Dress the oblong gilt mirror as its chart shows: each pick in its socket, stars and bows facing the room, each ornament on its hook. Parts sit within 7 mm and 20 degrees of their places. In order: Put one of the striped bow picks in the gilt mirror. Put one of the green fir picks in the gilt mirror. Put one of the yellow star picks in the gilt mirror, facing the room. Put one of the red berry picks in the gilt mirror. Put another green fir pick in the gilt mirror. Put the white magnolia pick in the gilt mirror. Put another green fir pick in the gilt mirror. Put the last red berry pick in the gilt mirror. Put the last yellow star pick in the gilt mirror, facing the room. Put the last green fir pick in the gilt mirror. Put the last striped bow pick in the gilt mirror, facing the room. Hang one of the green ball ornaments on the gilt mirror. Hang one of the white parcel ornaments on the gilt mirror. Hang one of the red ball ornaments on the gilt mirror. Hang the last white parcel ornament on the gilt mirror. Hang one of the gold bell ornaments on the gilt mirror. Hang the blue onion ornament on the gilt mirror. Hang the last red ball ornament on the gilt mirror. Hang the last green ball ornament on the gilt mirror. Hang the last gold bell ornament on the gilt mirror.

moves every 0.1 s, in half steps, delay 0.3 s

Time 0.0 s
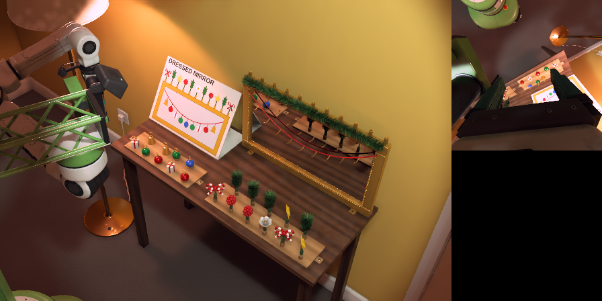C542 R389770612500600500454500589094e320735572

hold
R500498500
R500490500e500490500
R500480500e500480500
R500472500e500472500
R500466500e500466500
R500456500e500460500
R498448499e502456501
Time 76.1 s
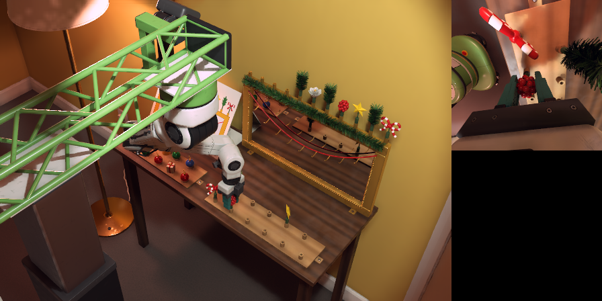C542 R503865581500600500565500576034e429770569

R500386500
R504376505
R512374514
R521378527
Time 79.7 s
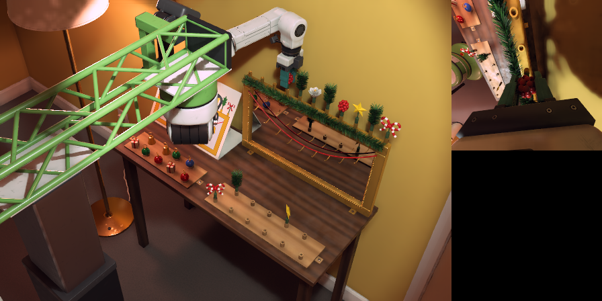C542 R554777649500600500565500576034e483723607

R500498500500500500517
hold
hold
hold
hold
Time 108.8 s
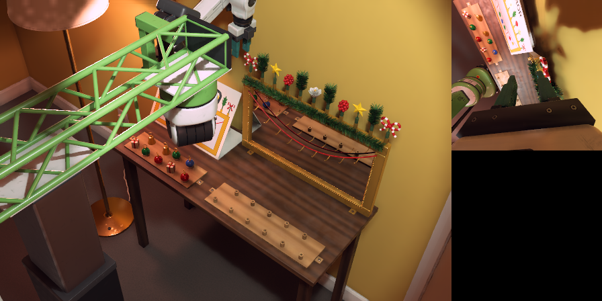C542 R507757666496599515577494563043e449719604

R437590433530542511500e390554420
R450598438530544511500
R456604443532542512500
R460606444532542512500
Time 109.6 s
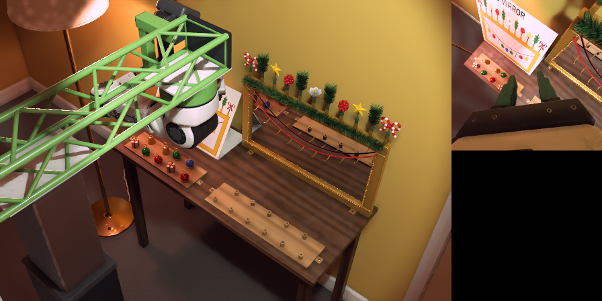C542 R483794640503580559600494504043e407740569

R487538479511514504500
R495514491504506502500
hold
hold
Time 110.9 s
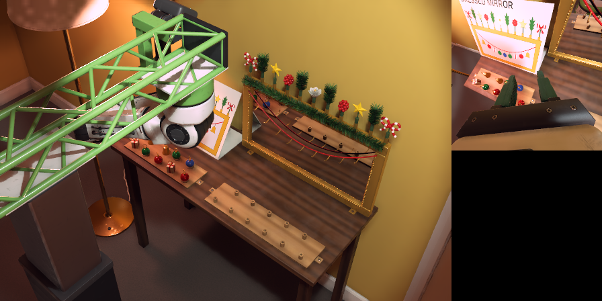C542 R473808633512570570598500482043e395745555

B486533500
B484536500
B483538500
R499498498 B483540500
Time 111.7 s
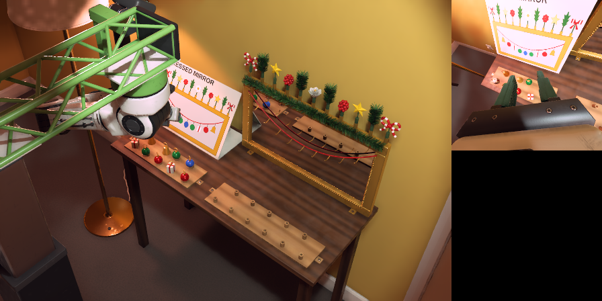C542 R443809642512571570598500482043e364745565

B485535500
B486532500
B488527500
B490523500
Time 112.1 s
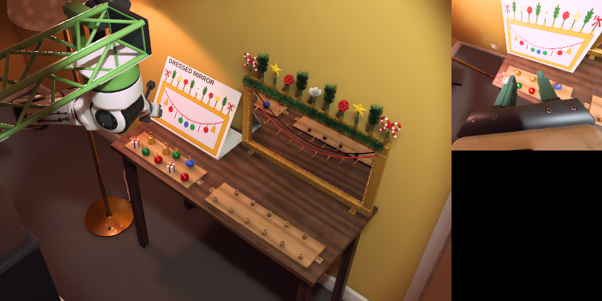C542 R426808647513571570598500482043e346745570

B492518500
B494512500
B497507500
hold
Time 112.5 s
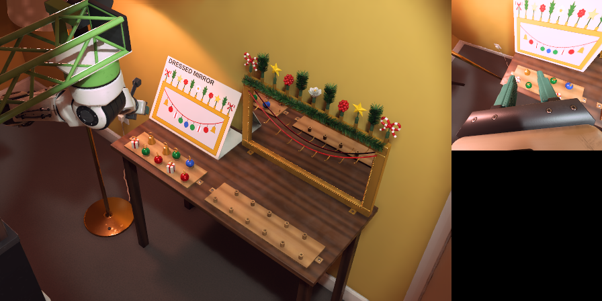C542 R414808651513571570598500482043e336745573

hold
hold
hold
hold
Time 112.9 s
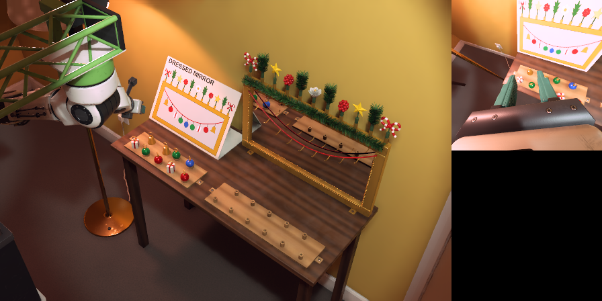C542 R413808651513571570598500482043e334745574

hold
R500502500
R500510500e500510500
R500522500e500522500
R500534500e500534500
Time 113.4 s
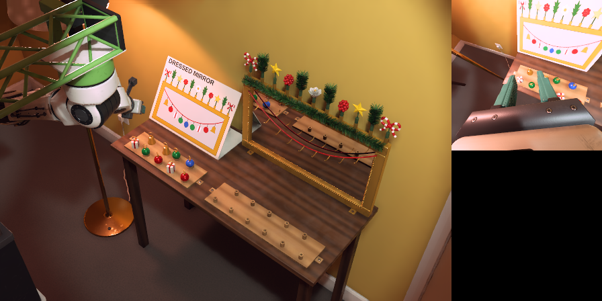C542 R413809651513571570598500482043e334745574

R500542500e500542500
R500552500e502548499
R500548500e502546499
R502542499e500542500
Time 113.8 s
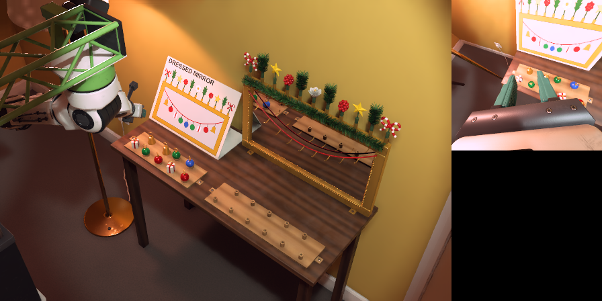C542 R413816651513571570598500482043e334752574

R500540497e500540500
R499538498e500538500
R500538500e500540500
R500540500e500542500
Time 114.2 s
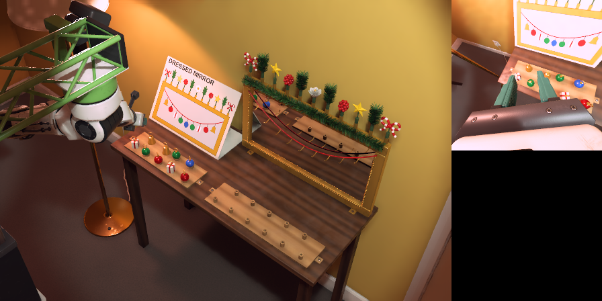C542 R413826651512571570598500482043e334761574

R502542499e500542500
R500540500e500540500
R500538500e500540500
R500540500e500540500
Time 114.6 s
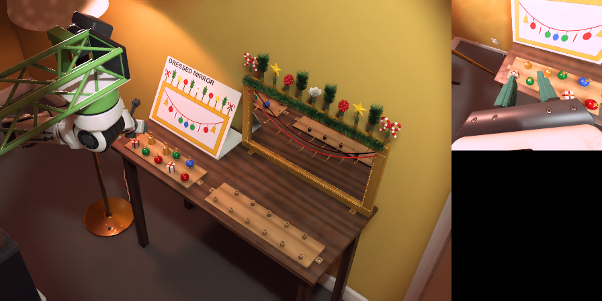C542 R413836651513571570598500482043e334770574

R500538500e500538500
R500534500e500536500
R502534499e500536500
R502534499e498536501
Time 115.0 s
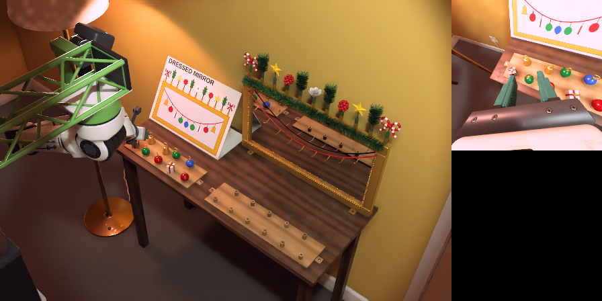C542 R413843651512571570598500482043e334779574

R500526500e497534503
R500512500
hold
hold
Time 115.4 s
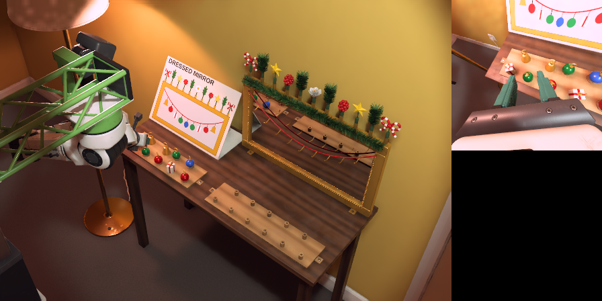C542 R413850651513571570598500482043e334786574

hold
hold
R498506501
R497530503
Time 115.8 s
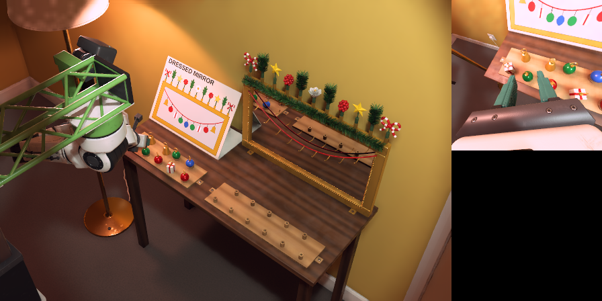C542 R413850651513571570598500482043e334787574

R495556504
R497562503
R497552503e511530491
R497530500
R499510498
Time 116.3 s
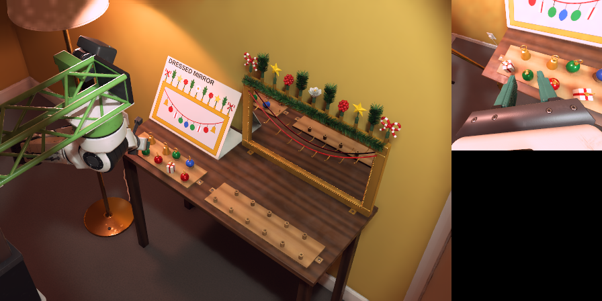C542 R413858652512571570598500482043e336791573

hold
hold
hold
hold
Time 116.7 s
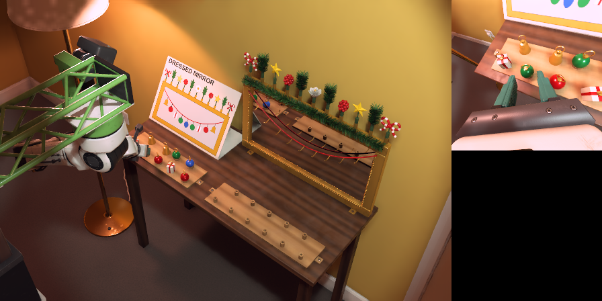C542 R412864652513571570598500482043e336794572

R498500501
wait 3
R503514513500500500509
R508528528499500498500
R507534533
R506530529
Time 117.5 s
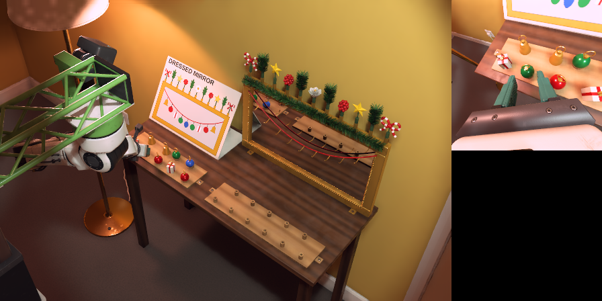C542 R412864653513571570598500482043e337794573

R505526525
R504522523
R503512513
hold
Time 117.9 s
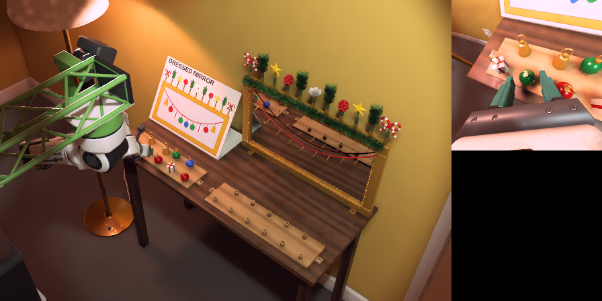C542 R414871659513571569598500482052e341796578

hold
hold
R500500500500500500476
hold
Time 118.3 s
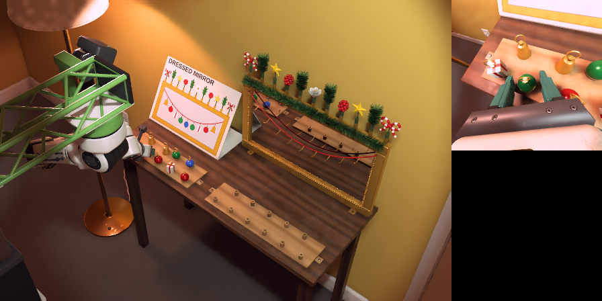C542 R414873662513571569598500482052e342797579

hold
hold
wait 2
R500492500
R500462500e490486498
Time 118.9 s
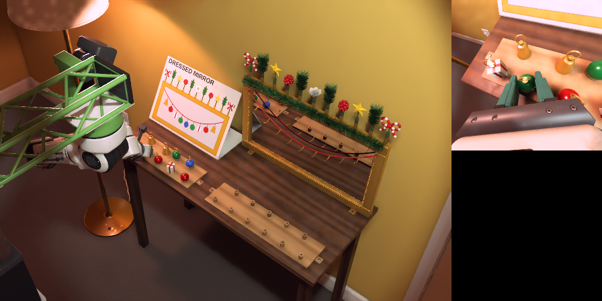C542 R414873662513571569598500482034e342797579

R502428499500500500494
R516408494
R538408486500502500500
R573430472500506500500e515492530
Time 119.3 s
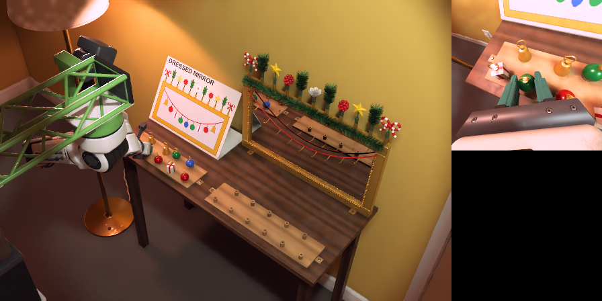C542 R414863661513571569598500482033e340794579

R601454461500512500500e535514538
R620474455500514500500e553528547
R623482453501516502500e564532550
R624486451501516502500e573534551
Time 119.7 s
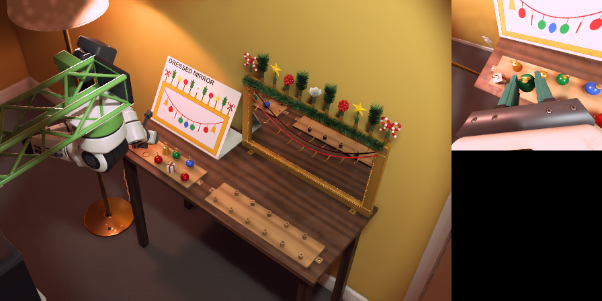C542 R429850656516571568597499477033e343790586

R624486451500516500500e581532552
R624486451502516499500e588530551
R623486450502514499500e594528548
R623484450500514500500e600526543
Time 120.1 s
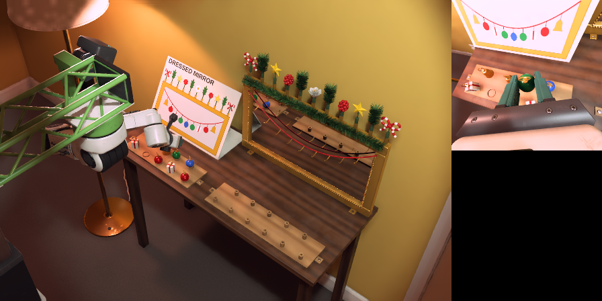C542 R455847646524571566594500466033e358797597

R624484451500516500500e606522538
R623486453500516500500e610518533
R621486451500516500500e613514527
R623484450502516499500
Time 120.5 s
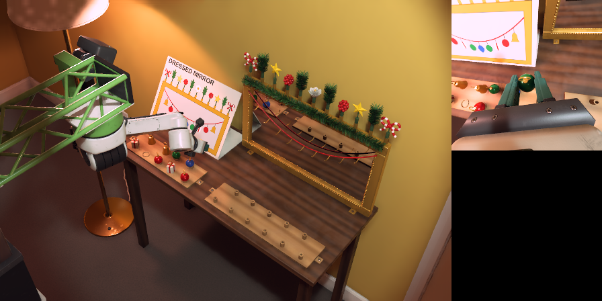C542 R482843635531571564590500456033e380803606

R623486450502516499500
R621486451500516500500
R623484453499516498500
R626486460500516497500
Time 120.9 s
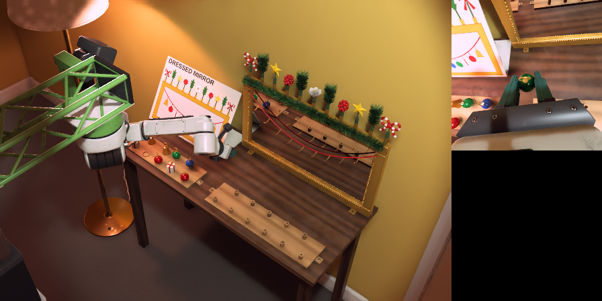C542 R508841625538571560584500446033e405804611

R627490476502514499500
R623496508500510500500
R613500537499506498500
R585504551500504497500
